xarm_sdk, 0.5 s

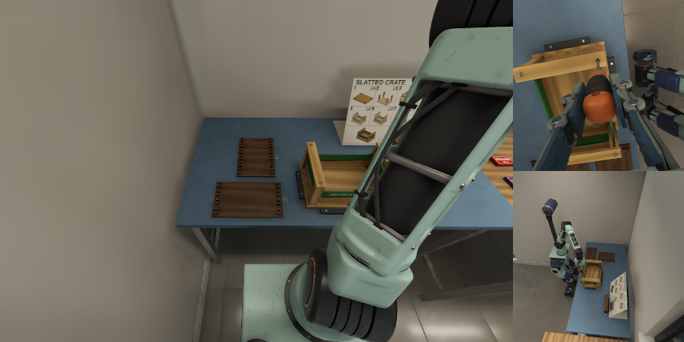R 359 -361 315, 0 0 -100, -100 -8 0, 31. Base. Head 0 53. Camera -6 136 688, 61 0 -79, 0 -100 0
arm.set_servo_cartesian([359.0, -360.5, 315.5, 179.7, 0.1, -85.4])
arm.set_gripper_position(189)
base.move(0.0, 0.0, 0.0)
head.move(0.0, 52.6)

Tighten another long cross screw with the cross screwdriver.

arm.set_servo_cartesian([359.4, -360.7, 313.4, 180.1, 0.0, -149.1])
arm.set_gripper_position(133)
base.move(0.1, -0.1, 0.0)
